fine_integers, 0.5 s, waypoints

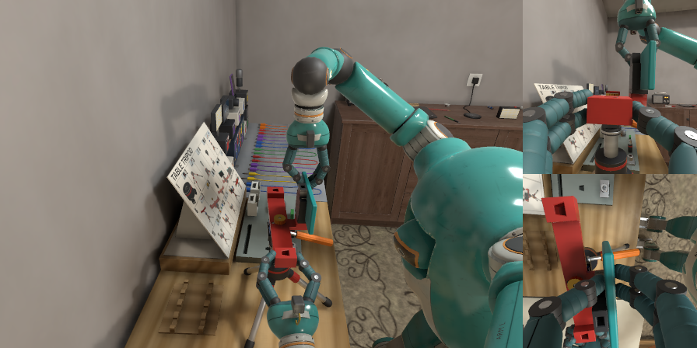R 400 -44 362, -4 0 -100, -99 -10 4, 4, tips 0 -11 145, 12 10 146, -12 10 146. L 440 127 276, 15 -93 34, -98 -18 -4, 35, tips 0 27 145, 12 -26 146, -12 -25 146. Base. Camera 453 655 747, 6 -88 -47, -100 -8 1
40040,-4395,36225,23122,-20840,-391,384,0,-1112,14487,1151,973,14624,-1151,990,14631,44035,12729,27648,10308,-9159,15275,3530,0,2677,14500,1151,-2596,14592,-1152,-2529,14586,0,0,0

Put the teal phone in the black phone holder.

40091,-4294,36238,23119,-20833,-388,0,0,784,13590,1152,-529,14025,-1151,-611,13933,44101,12733,27611,10329,-9146,15293,2072,0,-812,13000,1151,334,13422,-1151,286,13469,3,-4,1
